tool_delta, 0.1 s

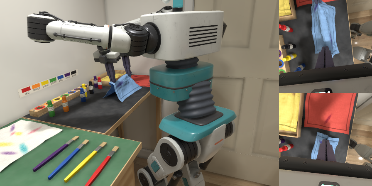R -85 291 1178, 9 98 20, 92 0 -40, 2. L -158 291 1008, 10 97 23, 92 0 -40, 2. Base. Camera 397, -2 34 94, 100 5 0

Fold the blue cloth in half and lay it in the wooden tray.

R505500478500500500501 L505500479500500500502 B500500500
